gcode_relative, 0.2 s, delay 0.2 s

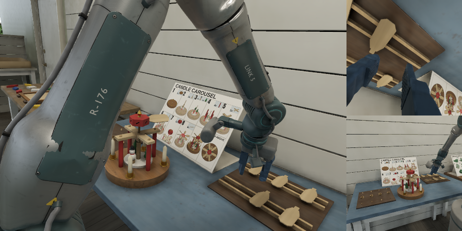R 550 -191 94, 40 9 -91, -5 100 7, 45. Base. Camera -73 -248 442, 84 44 -31, 48 -87 7

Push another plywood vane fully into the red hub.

G91 G1 X0.2 Y-11.0 Z-5.1 A0.7 B-0.3 C-5.7 S45.3
